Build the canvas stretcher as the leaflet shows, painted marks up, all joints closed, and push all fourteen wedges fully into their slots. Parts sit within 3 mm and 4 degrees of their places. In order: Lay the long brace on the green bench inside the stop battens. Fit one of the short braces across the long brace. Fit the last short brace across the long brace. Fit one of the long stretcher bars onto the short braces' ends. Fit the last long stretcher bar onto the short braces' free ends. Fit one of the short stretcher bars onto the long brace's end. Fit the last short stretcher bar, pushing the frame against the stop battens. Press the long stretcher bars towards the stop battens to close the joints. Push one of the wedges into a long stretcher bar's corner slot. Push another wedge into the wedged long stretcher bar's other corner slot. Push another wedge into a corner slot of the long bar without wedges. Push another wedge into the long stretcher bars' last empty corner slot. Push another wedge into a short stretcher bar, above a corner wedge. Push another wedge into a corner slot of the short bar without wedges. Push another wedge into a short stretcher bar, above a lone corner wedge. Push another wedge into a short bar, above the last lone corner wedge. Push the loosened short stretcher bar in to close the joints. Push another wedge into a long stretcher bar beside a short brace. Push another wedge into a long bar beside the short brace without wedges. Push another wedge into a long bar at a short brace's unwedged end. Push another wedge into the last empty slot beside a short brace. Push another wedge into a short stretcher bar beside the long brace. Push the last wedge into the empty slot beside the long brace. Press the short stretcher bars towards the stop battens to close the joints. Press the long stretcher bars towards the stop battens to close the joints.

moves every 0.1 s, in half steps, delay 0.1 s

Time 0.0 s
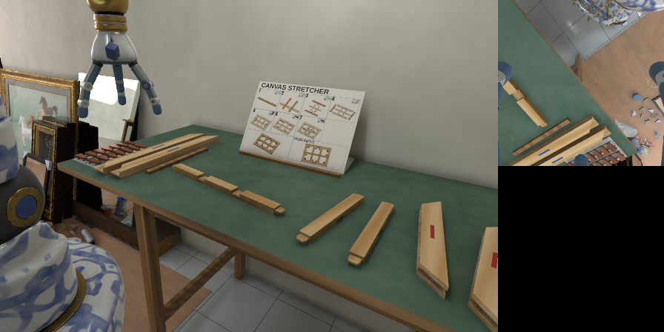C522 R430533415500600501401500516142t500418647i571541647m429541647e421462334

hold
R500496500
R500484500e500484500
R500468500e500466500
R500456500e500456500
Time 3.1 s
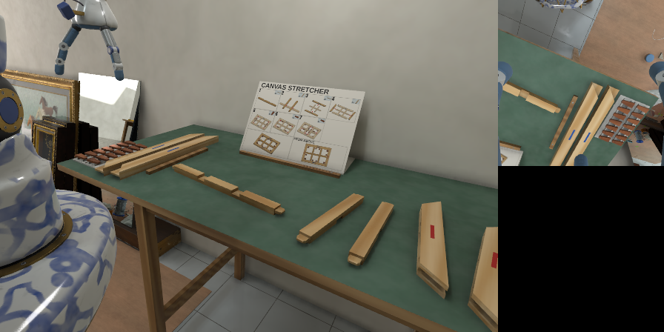C522 R409519435495600499426497567142t500418647i571541647m429541647e419438357

R385580553499568499500e444540572
R380584545499568499500e434546565
R379586535500566497500
R386584522502560496500
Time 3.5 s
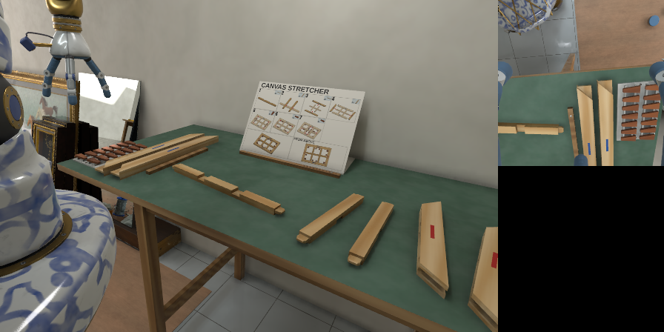C522 R382538448496600497473502596142t500418647i571541647m429541647e403450377

R392580511502556496500
R404574503504550496500
R415568498504542496500
R431554494503534497500
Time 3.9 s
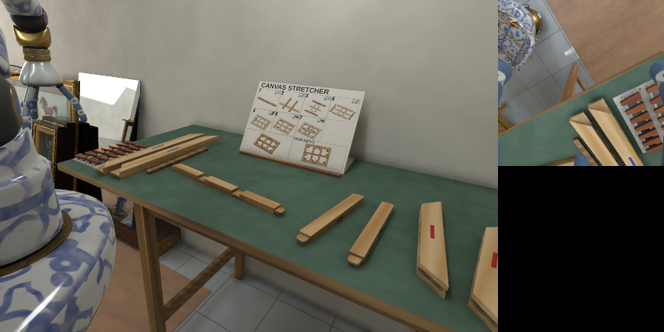C522 R362553450499600498509502600142t500418647i571541647m429541647e392458382

R448540494504526499500
R468526495503516500500
R486512497501508501500
hold
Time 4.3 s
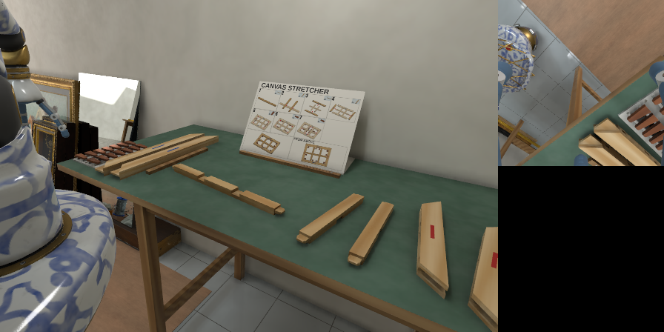C522 R350563449500600500529500596142t500418647i571541647m429541647e383465383

hold
R500498500
hold
R516502502
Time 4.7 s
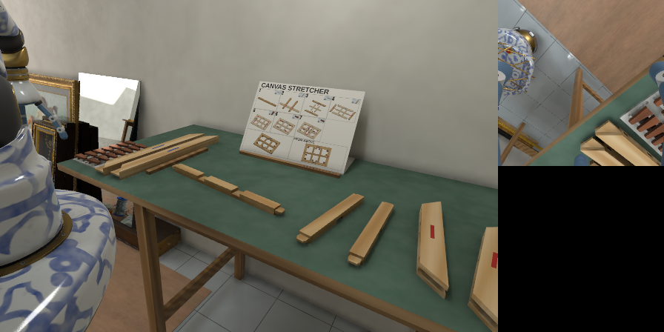C522 R350563449500600500530500595142t500418647i571541647m429541647e383465383

R544506500500504500500
R572510501500506500500
R593512500500508500500
R609514502500508500500
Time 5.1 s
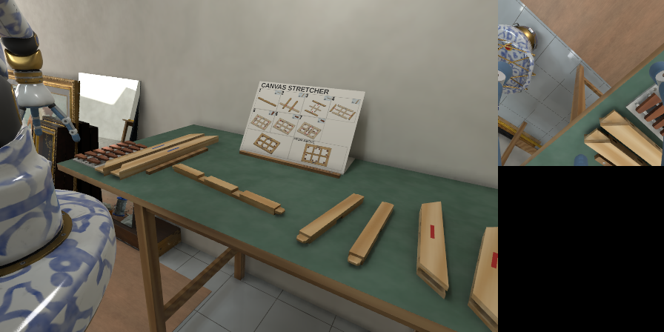C522 R361565449500600500533500594142t500418647i571541647m429541647e386462383

R620516502499510499500
R627518501499512499500
R629518502500512500500
R629518502500510500500
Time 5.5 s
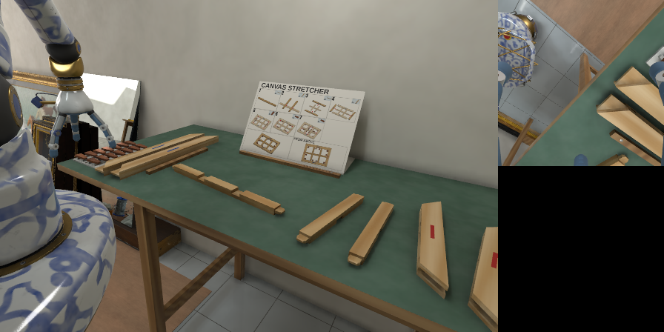C522 R387569450500600500540500591142t500418647i571541647m429541647e397458385

R627518501499510499500
R627518501499510499500
R629518502501512499500
R630518501501512499500
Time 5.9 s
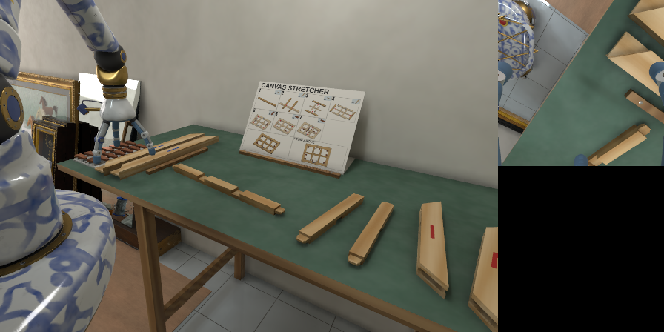C522 R415573450500600500547500588142t500418647i571541647m429541647e409458388

R627518501500510500500
R629518502500510500500
R627518501501510499500
R624518501501510499500
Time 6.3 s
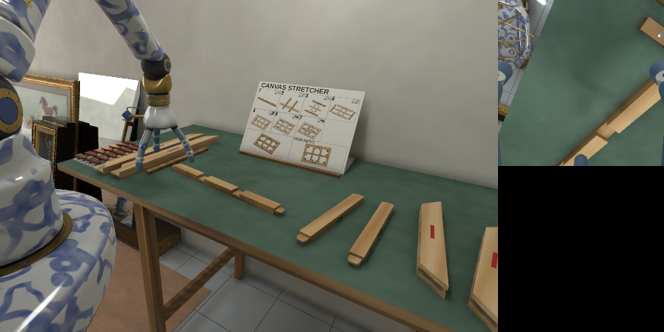C522 R443577451500600500554500584142t500418647i571541647m429541647e422460392

R623518502500512500500
R615516502500510500500
R598514501500508497500
R581514501500508497500
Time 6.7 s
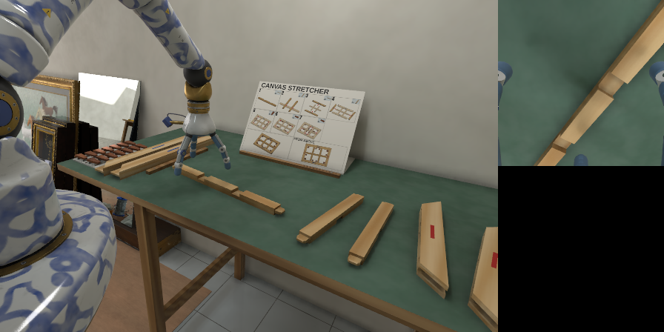C522 R469581452499600500560500580142t500418647i571541647m429541647e436467396

R572518501501506499500
R554518502501504499500
R524508499
hold
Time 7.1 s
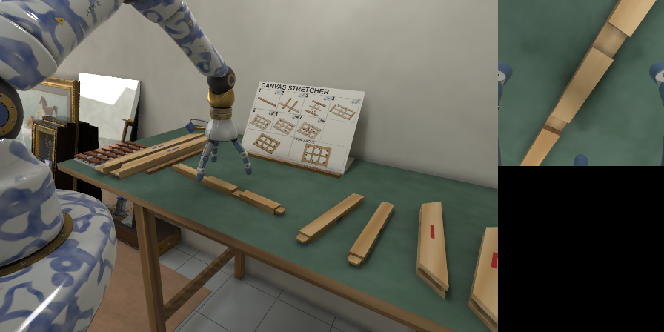C522 R482584452500600500564500577142t500418647i571541647m429541647e445473398

hold
hold
Rt500501499i496498500m504498500
Rt500517505i486492504m514492504
R500500500t500523506i486492504m515492504
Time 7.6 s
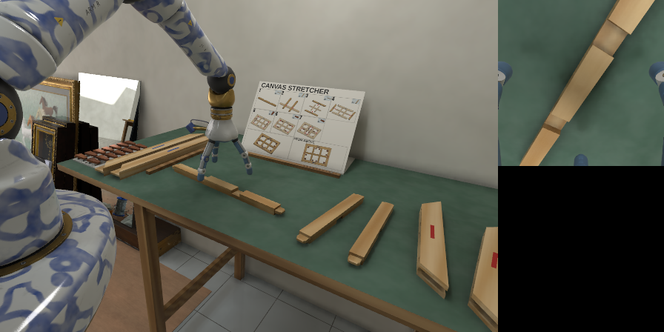C522 R482584452501600500564500577142t500418646i570540647m430540647e445473398

Rt500522505i486492503m514492503
Rt500514502i490494501m510494501
Rt500509500i492495500m508495500
Rt500508499i493496499m507496499
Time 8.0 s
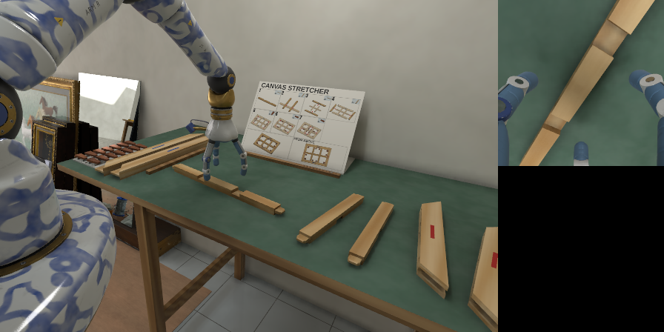C522 R482584452501600500564499577100t500445653i552530651m448530651e445473398

Rt500507499i494496499m506496499
Rt500509498i494497499m506497499
Rt500510497i494497498m506497498
Rt500510496i494497498m505497498
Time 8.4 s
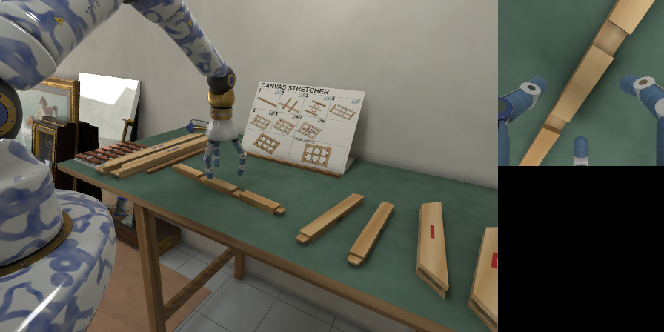C522 R482584452501600500564499577081t500456651i544525649m456525649e445473398

Rt500508497i495497498m505497498
R500502500t500505498
R500518503i498499499
R501534504501502501500
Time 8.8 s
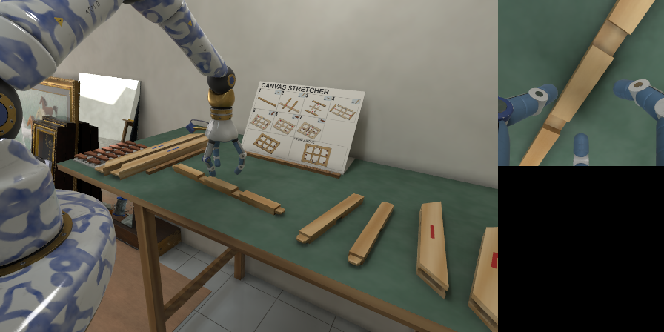C522 R482585452501600500564499577066t500465647i539522647m462522647e445474398

R503540503
R501538501
R500530500
R500524500
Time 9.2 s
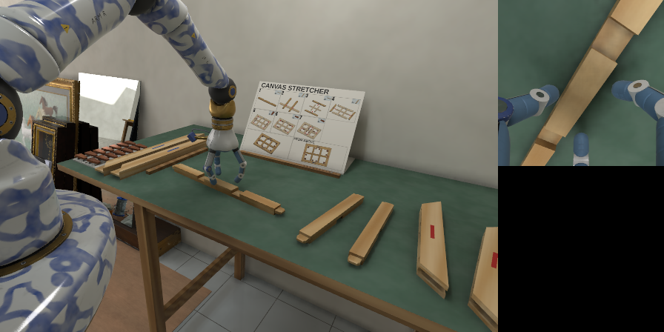C522 R483593452500600500564500577065t500466647i538522647m462522647e447479401

R500516500
R500510500
hold
hold
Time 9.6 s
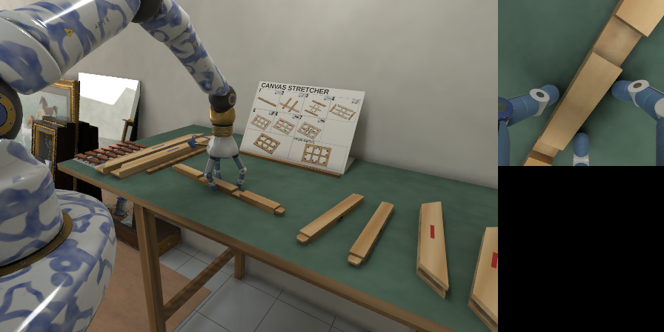C522 R483596452500600501564500577065t500466647i538522647m462522647e448480401

hold
Rt500514500i493496500m507496499
hold
Rt500514500
Rt500513498m503498500
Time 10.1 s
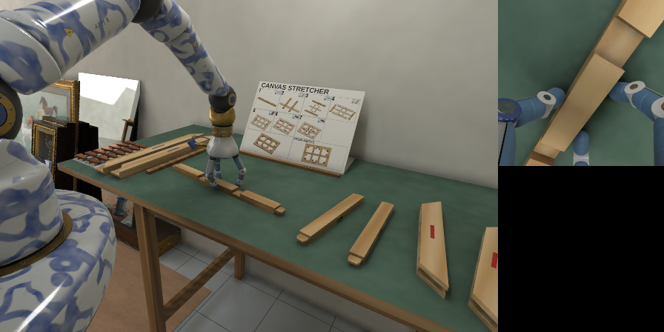C522 R483596452500600501564499577052t500476647i533520647m466520646e447480401

Rt500517496i496496499m505496500
Rt500520494i495493499m506493500
Rt500521491i494489497m507489499
Rt500520489i494485497m508484498
